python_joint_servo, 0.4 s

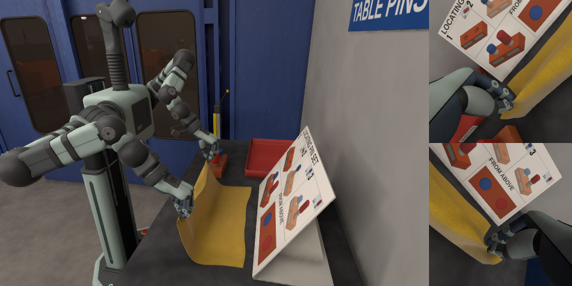R joints 146 93 54 117 72 9 -67, 439 -417 140, 5 1 -100, 100 1 5, 0, tips 12 32 106, 21 38 104, 5 41 107, -9 36 47. L joints 130 -15 71 101 71 3 25, 435 -104 140, 4 0 -100, -100 0 -4, 0, tips 12 -34 105, 20 -42 105, 4 -42 106, -8 -36 47. Torso joints 684. Base. Camera 633 -906 557, -20 90 -40, 98 21 -3
right.servo_j([2.544, 1.615, 0.946, 2.050, 1.259, 0.160, -1.164])
right.gripper.move(0.000)
right.move_thumb(0.012, 0.032, 0.106)
right.move_index(0.021, 0.038, 0.104)
right.move_middle(0.005, 0.041, 0.107)
right.move_ring(-0.009, 0.036, 0.047)
left.servo_j([2.271, -0.254, 1.241, 1.757, 1.236, 0.048, 0.430])
left.gripper.move(0.000)
left.move_thumb(0.012, -0.034, 0.105)
left.move_index(0.020, -0.042, 0.105)
left.move_middle(0.004, -0.042, 0.106)
left.move_ring(-0.008, -0.036, 0.047)
torso.move(0.684)
base.move(0.000, 0.000, 0.000)

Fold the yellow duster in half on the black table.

right.servo_j([2.535, 1.661, 0.943, 2.087, 1.304, 0.171, -1.168])
right.move_thumb(0.014, 0.054, 0.097)
right.move_index(0.016, 0.031, 0.101)
right.move_middle(0.004, 0.029, 0.100)
right.move_ring(-0.009, 0.035, 0.048)
left.servo_j([2.246, -0.273, 1.245, 1.796, 1.240, 0.044, 0.482])
left.move_thumb(0.015, -0.053, 0.097)
left.move_index(0.017, -0.033, 0.102)
left.move_middle(0.004, -0.033, 0.101)
